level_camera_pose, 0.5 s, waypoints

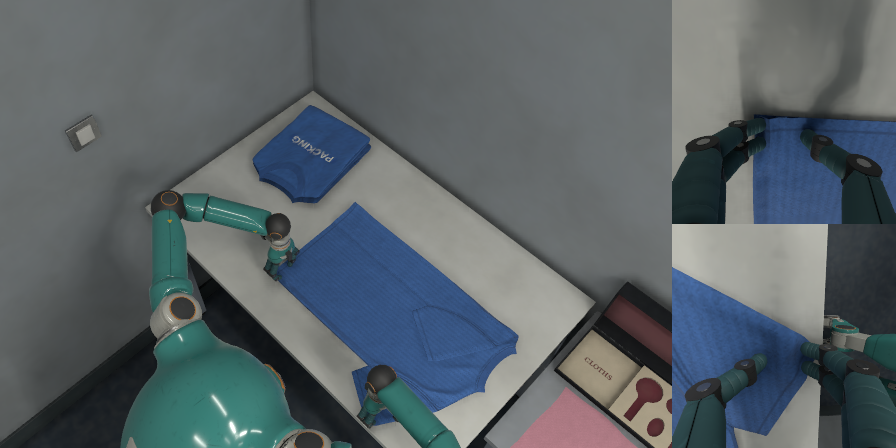R 103 1783 587, 0 100 0, -72 0 -69, 37, tips 0 -27 145, 12 26 147, -12 27 146. L -167 1783 1032, 0 100 0, 71 0 70, 37, tips 0 27 146, 12 -28 146, -12 -27 146. Base. Camera 1801, 0 83 56, 100 0 0
R526946397500600500428500431037t500500500i500500500m500500500 L458946508500600500571500570037t500500500i500500500m500500500 B500500500

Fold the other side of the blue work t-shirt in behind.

R527946398500600500428500431020t500509500i500491500m500493500 L459947509500600501571500570022t500491500i500506500m500507500
